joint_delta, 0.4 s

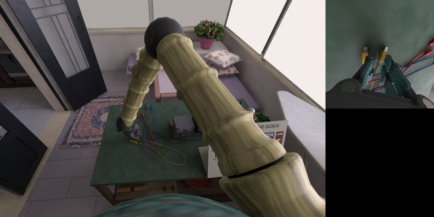R joints 110 -10 24 97 89 33 -132, 713 32 33, 27 -18 -95, 78 -54 32, 19. Torso joints 760. Base. Head -12 45. Camera 130 -17 850, 69 -15 -71, -21 -98 0

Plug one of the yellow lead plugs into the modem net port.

R487498512499465541558500 B500500500
